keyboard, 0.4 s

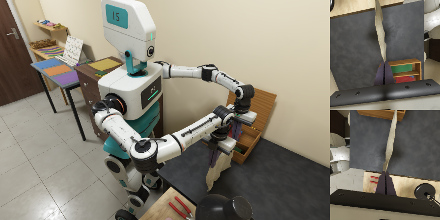R 201 654 525, -1 100 0, 74 0 -67, 2. L 350 654 686, 4 100 -3, -74 5 68, 2. Base. Camera 883, 0 58 82, 100 0 0

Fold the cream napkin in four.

R> a33 f14 w30 x2 L> a33 f14 w31 i1 j2 x2
